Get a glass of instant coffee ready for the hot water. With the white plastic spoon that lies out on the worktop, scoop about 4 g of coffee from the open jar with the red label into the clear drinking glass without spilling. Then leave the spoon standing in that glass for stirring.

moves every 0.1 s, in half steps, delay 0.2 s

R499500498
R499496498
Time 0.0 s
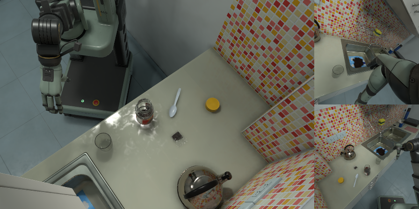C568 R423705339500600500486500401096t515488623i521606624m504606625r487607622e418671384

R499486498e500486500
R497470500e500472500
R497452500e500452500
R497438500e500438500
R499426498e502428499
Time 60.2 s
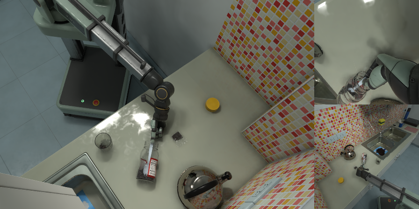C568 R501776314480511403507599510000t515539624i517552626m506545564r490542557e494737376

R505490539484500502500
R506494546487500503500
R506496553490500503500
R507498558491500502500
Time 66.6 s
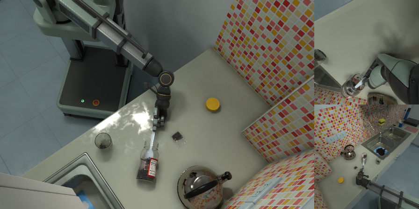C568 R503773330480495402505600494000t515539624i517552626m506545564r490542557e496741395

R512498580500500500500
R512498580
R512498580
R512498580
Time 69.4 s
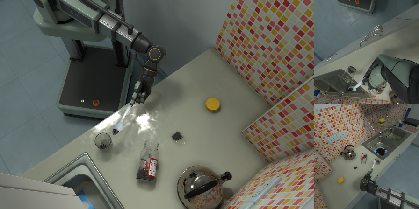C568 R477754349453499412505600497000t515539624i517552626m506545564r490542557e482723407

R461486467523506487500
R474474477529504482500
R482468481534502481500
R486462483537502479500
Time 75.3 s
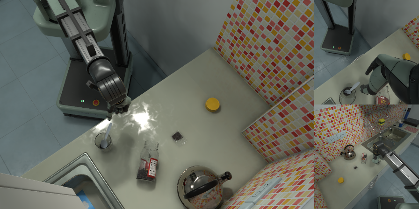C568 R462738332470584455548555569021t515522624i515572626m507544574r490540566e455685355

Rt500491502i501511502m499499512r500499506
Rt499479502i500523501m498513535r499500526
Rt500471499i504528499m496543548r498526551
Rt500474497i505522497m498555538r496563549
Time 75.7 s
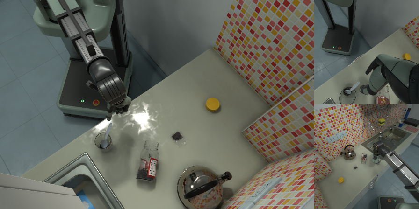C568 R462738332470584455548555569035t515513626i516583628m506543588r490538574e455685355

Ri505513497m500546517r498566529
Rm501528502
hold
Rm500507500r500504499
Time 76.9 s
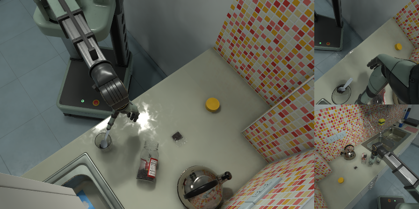C568 R469743326470583452564554554096t515488623i521606624m504607626r487607622e457688354

R553526454485538468500
R551524455484538467500
R548522455487538467500
R548520455489538466500
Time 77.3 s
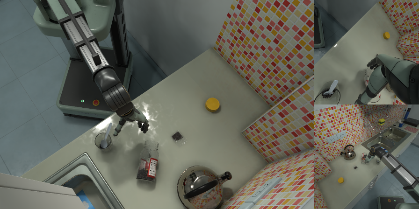C568 R478747318473583451581547535096t515488623i521606624m504607626r487607622e458693352

R548518455489538466500
R547516456489538463500
R545514457490536462500
R542510460490536462500
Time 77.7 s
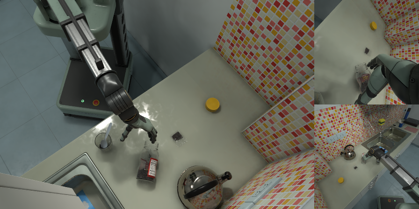C568 R486751311477584451593533514096t515488623i521606624m504607626r487607622e460698351

R541508458493536462500
R539508459493534462500
R536506462494532464500
R525504473496522472500
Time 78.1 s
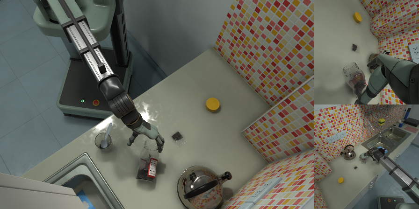C568 R493753305485586451599514494096t515488623i521606624m504607626r487607622e461704350

hold
hold
hold
hold
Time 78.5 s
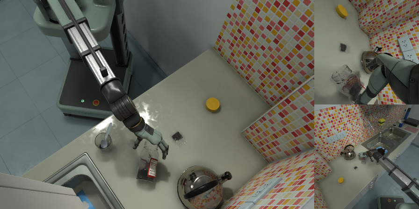C568 R498754301491587451598500482096t515488623i521606624m504607626r487607622e462708349

hold
R498518494
R496540488
R496558482
R495564481
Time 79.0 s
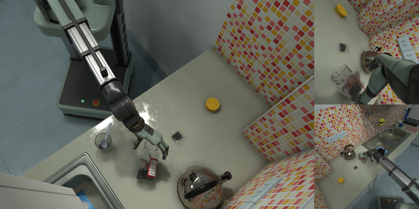C568 R498755301491587451598500482096t515488623i521606624m504607626r487607622e462708349

R494560479
R494558479
R494550479
R495546481
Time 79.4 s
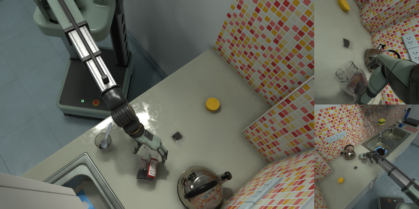C568 R497766297491587451598500482096t515488623i521606624m504607626r487607622e461718346

R495540481
R495536481
R495526487
hold
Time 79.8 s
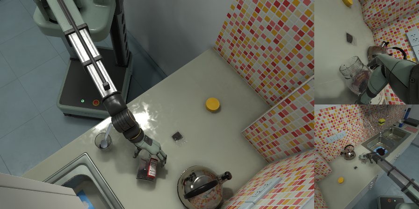C568 R497772294491587451598500482096t515488623i521606624m504607626r487607622e461724343

R498504497
hold
hold
Rt500508502i500498501m500498500r500498500
Rt500511502i500495502m500494500r500495500
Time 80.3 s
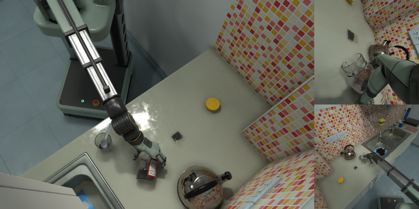C568 R496775293491587451598500482096t515488623i521606624m504607626r487607622e461726342

Rt500514501i500491501m500491500r500492500
Rt500512500i500489501m500489500r500490500
Rt500511500i500490500m500489500r500489500
Rt500510500i500491500m500489500r500489500
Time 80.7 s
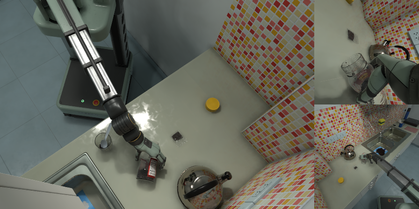C568 R496775293491587451598500482080t515502624i521596626m504598625r487598622e461726342

Rt500499500i500491500m500489500r500489500
Ri500502500m500489500r500489500
Rt500512500i500498500m500500499r500498500
Rt501530497i500492500m500500499r500502500
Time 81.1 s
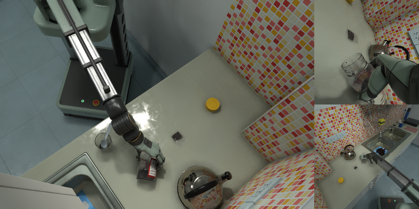C568 R497775293491587451598500482071t515502624i521590626m504586626r487585622e461726342

Rt502544492i500481499m500496499
Rt502541492i500479499m500490499r501494499
Ri499475499m500486499
hold
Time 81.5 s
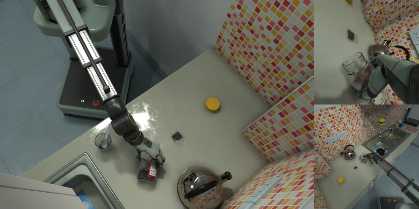C568 R496775293491587451598500482068t515509624i521592625m504590625r487588622e461726342

R497494500r500493500
R497480500506500498500r500493500
R498464497510500497500
R498448497515500496500
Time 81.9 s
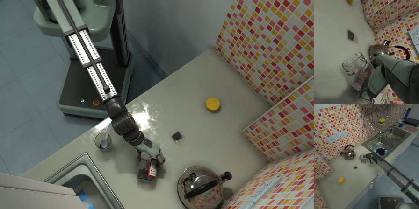C568 R496774294491587451598500482067t516508625i520591625m504589625r487586622e461725342

R498442497516502498500
R496440498516502498500
R499442498516500498500t500540491i500477499m501488498r501494500
R497458500
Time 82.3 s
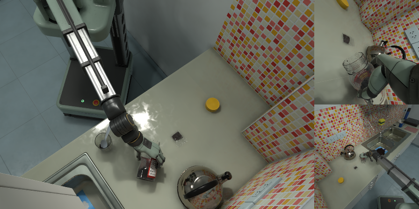C568 R496768293492590457598500482067t516508625i520591625m504588625r487585622e461720339

hold
R497488500
hold
hold
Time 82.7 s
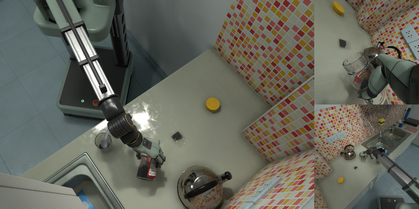C568 R496762293493593463598500482067t516508625i521591625m504589625r488585622e460713336

hold
hold
R498496501
Rt499540491
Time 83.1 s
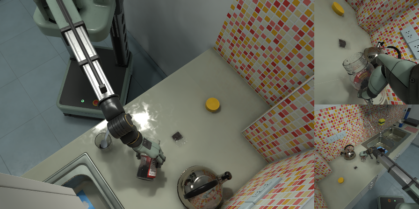C568 R496762293493593463598500482067t516508625i521591625m504589625r488585622e460713336

hold
R497490512507506492500
R495480529515514483500
R493472546522522476500
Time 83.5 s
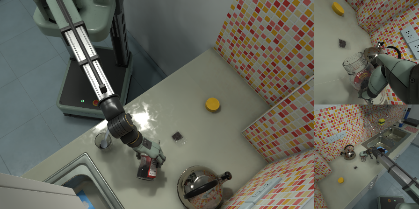C568 R496762294493593463598500482067t515508624i521591625m504589625r488586622e460713336

R492470555525524470500
R492472557527526469500
R492476557527526469500
R492478557528526468500
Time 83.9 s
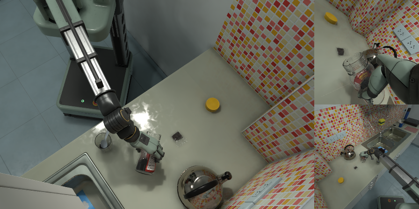C568 R496759300501596473595491471067t515508624i521591625m504589625r488586622e457711340

R490480556529526469500
R490482556529526469500
R491482553529526469500
R491484553529526469500
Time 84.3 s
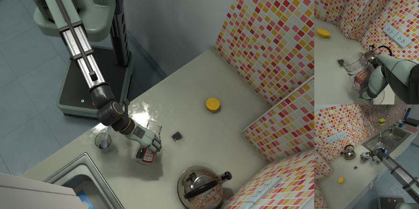C568 R496756310515598487588481456067t515508624i521591625m504589625r488586622e452711347

R489484551529526469500
R488486550531526471500
R488488550531526471500
R487492548531524471500
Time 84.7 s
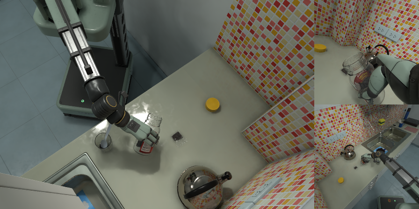C568 R495754319531595500576475439067t514508624i521591625m504589625r488586622e445712355

R487494548531524471500
R487496545531524471500
R486496544531524471500
R485498542531524471500
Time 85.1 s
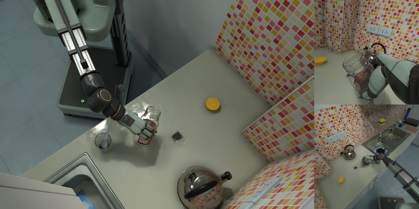C568 R494753326544589509565476428067t514508624i521591625m504589625r488586622e442714361

R485500542533524471500
R484504541533524471500
R482506539533524471500
R481508538532524473500
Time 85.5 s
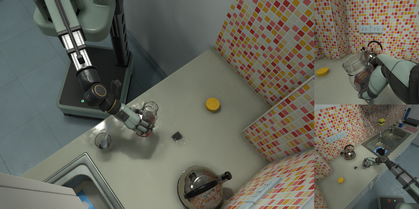C568 R493753334561577518549481415067t513508624i521591625m504589625r488586622e436719369

R480510536532524473500
R480512536532524473500
R480518533532522473500t503540491i500477499r499494499
R485524530527520476500
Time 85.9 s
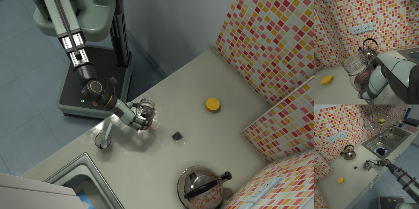C568 R491754339572566521537489408067t513508624i521591625m504589625r488586622e433722375

R491532525522516480500
R499536518515510486500
R504538512509506493500
R505536506
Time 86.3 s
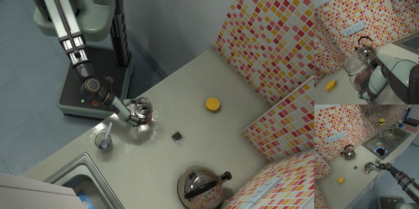C568 R490758344582553521526498404067t513508624i521591625m504589625r487586621e429728381

R504532502t504540491r500493500
R501522502
R500512500
hold
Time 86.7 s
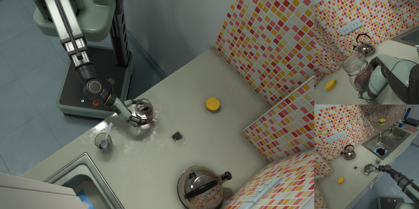C568 R491763345584550521525500403067t513508624i521591625m504589625r487586621e430734383

hold
hold
R499500498t502523497i500487500m500493499r500496500
Rt500502500i500499500m500499500r500499500
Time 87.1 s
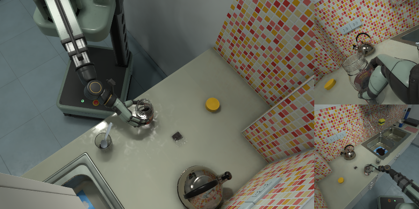C568 R491764345584551521525500403067t514508624i521591625m504589625r487586621e430735383

Rt500499500i500501500m500501500r500501500
hold
Rt500501500i500501500m500501500r500502500
Rt500501500i500501500m500502500r500502500
Rt500497500i500505500m500505500r500505500
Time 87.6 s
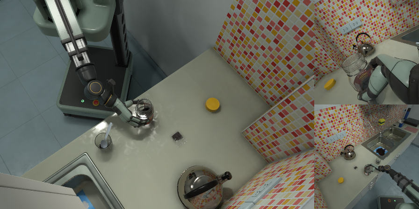C568 R491765345584551521525500403072t514504624i521592625m504590625r487587621e430735382

Rt501492500i500507500m500508500r500507500
Rt501488500i500507501m500510500r501510500
Rt501489500i500509499m500511500r501509500
Rt501491499m500509500r501508500
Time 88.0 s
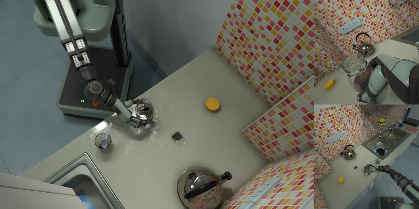C568 R491765345584551521525500403083t514499624i521598625m504596626r487593621e430735382

Rt500495499m500505500r500509500
Rr500506500
Rr500504500
R488492497
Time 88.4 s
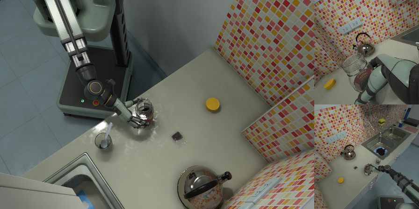C568 R491765345584551521525500403096t515488623i521605624m504606626r487606622e430735382

R467480493
R446466486
R431458483
R426450479
R424442481
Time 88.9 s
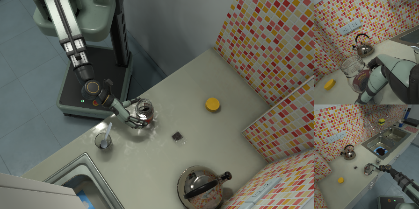C568 R487763344584551521525500403096t515488623i521605624m504606626r487607622e427733382

R424432481
R424420481
R434424483
R455446487
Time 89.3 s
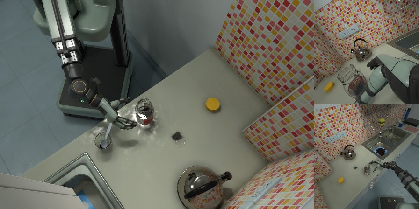C568 R475753341584551521525500403096t515488623i521606624m504606626r487607622e416724380

hold
hold
hold
hold
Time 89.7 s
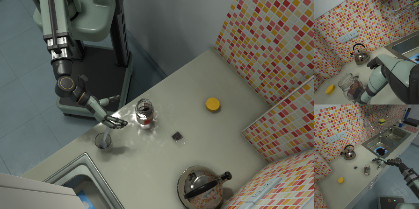C568 R468745339583551521525500403096t515488623i521606624m504606626r487607622e412719379

hold
hold
hold
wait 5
R505474486
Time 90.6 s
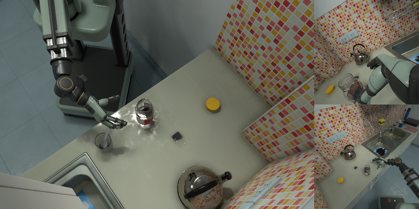C568 R468745339584551521525500403096t515488623i521606624m504606626r488607622e412719379

R509450473
R515428460
R516420455
R517418454
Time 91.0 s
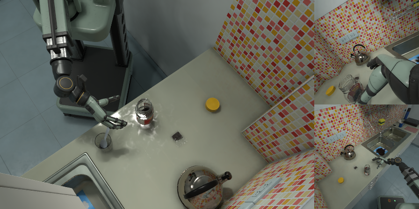C568 R468742338584551521525500403096t515488623i521606624m504606626r487607622e412717378

R516422455
R511442469
R505464481
hold
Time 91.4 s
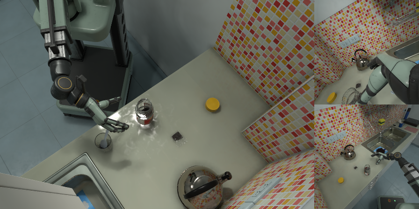C568 R471729330583551522525500403096t515488623i521606624m504606626r488607622e415706369

hold
hold
hold
hold
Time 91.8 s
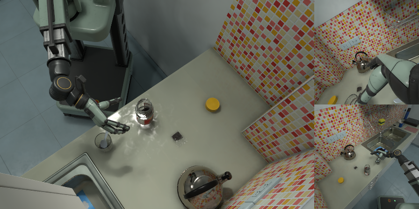C568 R472726329584551521525500403096t515488623i521606624m504606626r488607622e416704368

hold
hold
hold
hold
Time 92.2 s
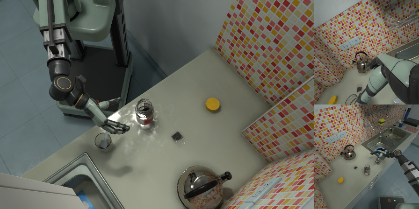C568 R472726329584551521525500403096t515488623i521606624m504606626r488607622e416704368

hold
hold
hold
hold
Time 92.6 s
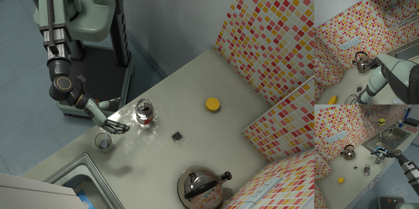C568 R472726329584551521525500403096t515488623i521606624m504606626r488607622e416704368

hold
hold
hold
hold
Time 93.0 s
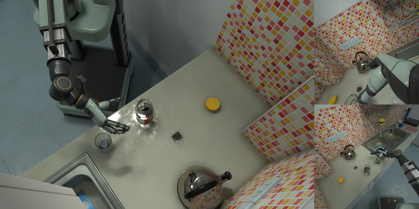C568 R472726329584551521525500403096t515488623i521606624m504606626r488607622e416704368

done
